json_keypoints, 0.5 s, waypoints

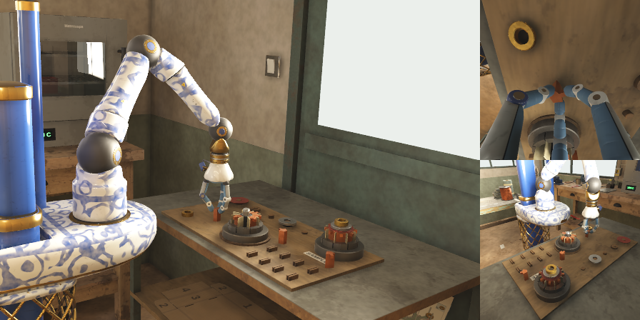R 462 21 53, 0 0 -100, 88 -48 0, 18, tips 0 -18 147, 13 8 147, -15 8 147. Base. Camera -486 -1284 583, 60 76 -23, 79 -61 5
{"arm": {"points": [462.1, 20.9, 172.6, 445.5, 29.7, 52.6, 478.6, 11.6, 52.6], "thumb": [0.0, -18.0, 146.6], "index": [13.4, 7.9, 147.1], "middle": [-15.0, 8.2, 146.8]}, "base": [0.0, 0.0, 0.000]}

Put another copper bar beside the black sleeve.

{"arm": {"points": [460.9, 13.1, 191.3, 450.5, 17.5, 71.3, 471.2, 8.0, 71.3], "thumb": [0.0, -5.3, 140.1], "index": [-3.1, -1.7, 136.7], "middle": [2.6, -1.5, 136.2]}, "base": [0.2, 0.0, 0.000]}
